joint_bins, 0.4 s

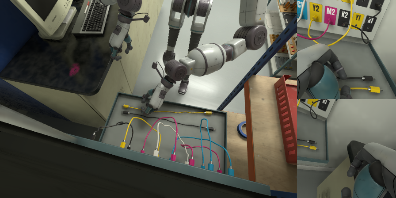R joints 83 55 -96 128 32 -88 99, 560 -195 964, -1 -4 -100, 94 -34 0, 16, tips 24 33 133, 25 84 136, 9 55 93. L joints 36 24 -46 93 11 -46 89, 741 -13 837, 24 -64 -73, -93 -37 2, 6, tips 24 -39 133, 26 -78 135, 9 -55 93. Torso joints 554. Base. Camera 1010 198 1539, -40 -25 -88, -40 91 -7

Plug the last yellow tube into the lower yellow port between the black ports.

128 128 128 128 128 128 128 35 128 128 128 128 128 128 128 128 128 152 119 111 103 161 122 100 14 128 128 128 128 128 128 128 128 128 128 128 128 128
